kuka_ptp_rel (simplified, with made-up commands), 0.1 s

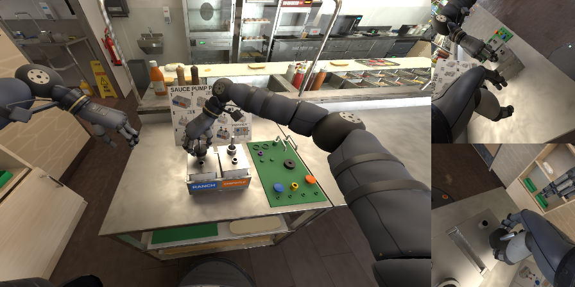R joints 89 10 -86 71 120 -76 -64, 495 82 167, 0 -1 -100, -54 84 -1, 42, tips 15 19 124, 24 76 125, 6 76 125, -10 40 63, -21 39 56. L joints 98 76 -85 102 126 -82 -57, 441 322 232, -1 0 -100, -10 100 0, 44, tips 15 -17 124, 23 -76 126, 6 -77 125, -10 -40 66, -21 -39 59. Torso joints 646. Base. Camera 132 5 560, 71 4 -71, 6 -100 0

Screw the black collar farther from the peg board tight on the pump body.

R: PTP_REL {A1 2.04, A2 2.77, A3 -2.73, A4 5.65, A5 -3.68, A6 7.40, A7 12.96}
R: GRIP(27.1)
L: PTP_REL {A1 0.17, A2 -0.07, A3 0.09, A4 -0.09, A5 0.07, A6 -0.21, A7 0.13}
L: GRIP(44.1)
SET_torso({t1 -1.7})
